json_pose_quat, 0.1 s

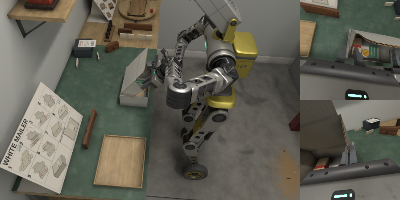R 432 -87 120, 99 -3 -17, -3 -100 0, 2. L 407 137 184, 65 -4 -76, -9 -100 -2, 23. Base. Camera 352 977 1082, 1 -64 -77, -100 -6 4
{"right": {"position": [0.432, -0.087, 0.120], "rotation": [0.008, 0.764, -0.011, 0.645], "gripper": 0.002}, "left": {"position": [0.407, 0.137, 0.184], "rotation": [0.006, 0.936, -0.045, 0.350], "gripper": 0.023}, "base": [0.000, 0.000, 0.000]}

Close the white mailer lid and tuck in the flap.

{"right": {"position": [0.432, -0.087, 0.119], "rotation": [0.009, 0.765, -0.012, 0.644], "gripper": 0.000}, "left": {"position": [0.408, 0.140, 0.186], "rotation": [0.003, 0.937, -0.061, 0.345]}}
